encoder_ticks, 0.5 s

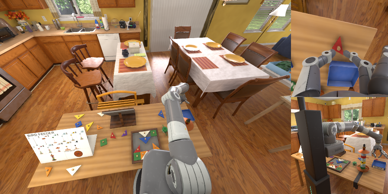R joints -11 88 -53 52 42 71 15, 766 -148 61, 2 -5 -100, 37 -93 6, 22, tips 0 -24 176, 30 124 157, 0 22 178, -30 122 159. Torso joints 866. Base. Camera 18 165 992, 66 7 -75, 11 -99 0
1926,3051,1443,2644,2526,2855,2222,22,0,-24,176,30,124,157,0,22,178,-30,122,159,866,0,0,2048

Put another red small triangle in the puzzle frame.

1934,3074,1449,2620,2532,2843,2238,21,0,-22,176,30,125,157,0,20,178,-30,125,156,866,0,0,2048
